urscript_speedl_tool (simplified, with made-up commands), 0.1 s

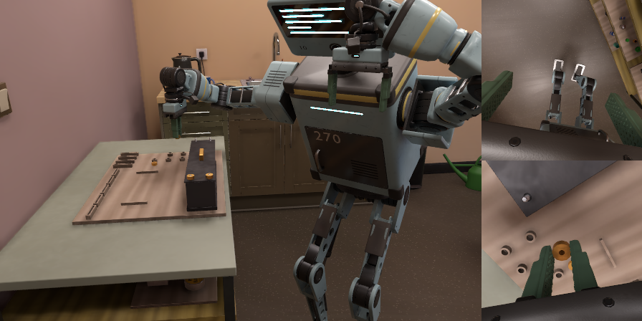R -248 402 1409, -1 100 -1, -24 -1 -97, 20. L 259 193 888, 0 100 0, -78 0 63, 110. Base. Camera 546, -1 34 94, 100 3 0

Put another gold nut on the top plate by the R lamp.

right: speedl(in_tool([0.110, -0.012, -0.056, -0.01, -0.02, -1.68]), a=5)
right: rq_move(255)
left: speedl(in_tool([0.000, 0.000, 0.000, 0.00, 0.00, 0.00]), a=5)
left: rq_move(0)
set_base([0.000, 0.000, 0.00])
